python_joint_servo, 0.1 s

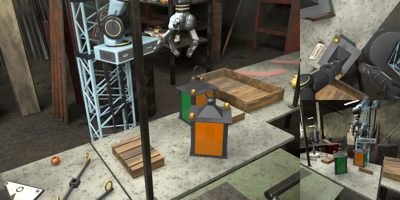R joints -31 17 -44 118 15 51 143, 586 -71 1143, 1 0 -100, -97 -25 -1, 32, tips 0 -29 176, 30 124 157, 0 27 178, -30 125 157. Torso joints 567. Base. Camera 1317 -1059 1486, -63 65 -42, 74 67 -6
arm.servo_j([-0.535, 0.290, -0.772, 2.055, 0.260, 0.885, 2.503])
arm.gripper.move(0.032)
arm.move_thumb(0.000, -0.029, 0.176)
arm.move_index(0.030, 0.124, 0.157)
arm.move_middle(0.000, 0.027, 0.178)
arm.move_ring(-0.030, 0.125, 0.157)
torso.move(0.567)
base.move(0.000, 0.000, 0.000)

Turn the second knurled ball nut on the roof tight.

arm.servo_j([-0.546, 0.278, -0.776, 2.067, 0.245, 0.890, 2.516])
arm.move_thumb(0.000, -0.028, 0.176)
arm.move_index(0.030, 0.125, 0.157)
arm.move_ring(-0.030, 0.124, 0.157)
